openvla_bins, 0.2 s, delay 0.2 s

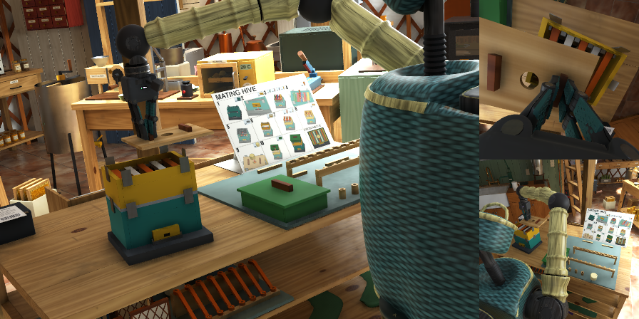R -242 -74 1656, 10 96 27, -86 23 -46, 12. Base. Camera 654, -10 -95 -28

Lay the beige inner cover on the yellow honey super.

124 129 125 128 130 129 0 128 128 128
